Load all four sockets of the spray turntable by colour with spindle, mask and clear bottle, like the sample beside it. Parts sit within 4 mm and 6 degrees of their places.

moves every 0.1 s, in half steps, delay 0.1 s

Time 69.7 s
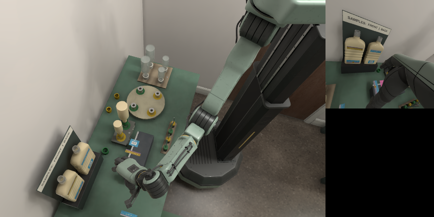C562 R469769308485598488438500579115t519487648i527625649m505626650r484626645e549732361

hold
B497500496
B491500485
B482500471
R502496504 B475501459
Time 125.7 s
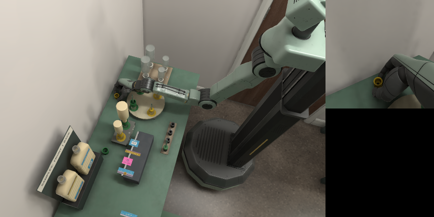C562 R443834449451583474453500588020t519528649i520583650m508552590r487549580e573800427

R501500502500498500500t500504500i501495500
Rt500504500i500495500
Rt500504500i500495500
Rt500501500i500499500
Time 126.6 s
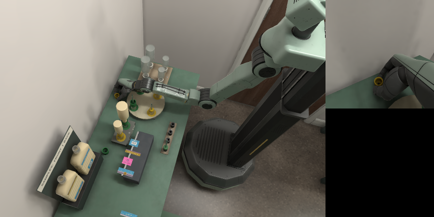C562 R443834449451583473452500588011t519533648i521576650m508551586r487549577e573800427

R502484499m500500496r500500497
R508466497m500500496r500501497
R524452491500502500500
R545442488502504499500m500500496r500501497
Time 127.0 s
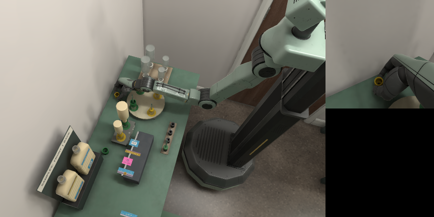C562 R443831449451583473452500588011t520533648i521576649m508552582r487549573e573800427

R561436486502506499500
R572436486500508500500m500501497r500501497
R574436486500510500500
R573438484499510498500
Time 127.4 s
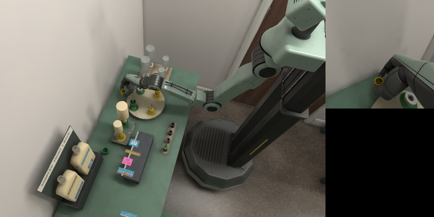C562 R456817446450583476457499590011t520534648i521576649m509552578r486550570e581803425

R573442473499512498500m500501498r500501499
R573448462499512498500
R573456450499512498500
R572466441499514498500
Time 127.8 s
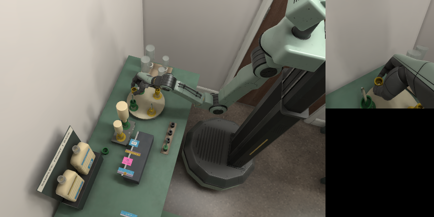C562 R472804441448583481465500594012t520534648i521576649m508554576r486552568e588806422

R570476440499512498500
R566482442499510498500
R557488447499508498500
R546492457500506500500
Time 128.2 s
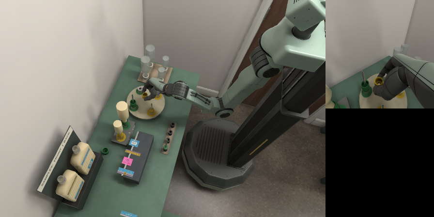C562 R488798428446583486474500597012t520534648i521576649m508554575r486552568e596807418

R533498469
R522502479
R511502490499500498500
hold
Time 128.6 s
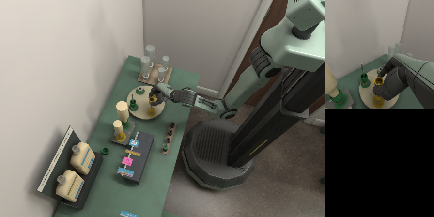C562 R496797421445583488477499597012t520534648i521576649m508554575r486552568e600808416

hold
hold
R497506497
R494512496499500498500
